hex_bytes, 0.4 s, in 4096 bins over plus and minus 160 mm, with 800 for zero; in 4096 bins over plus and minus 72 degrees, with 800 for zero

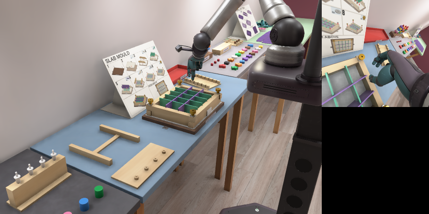R 162 541 1481, 0 100 0, -8 0 100, 34, tips 16 22 124, 24 71 125, 6 71 125, -10 40 66, -22 39 59. Base. Camera 1524, 0 44 90, 100 -1 0

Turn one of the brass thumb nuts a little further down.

6306527F67FC8023B6A4C800800800800800800800800800800800800800800800800800800
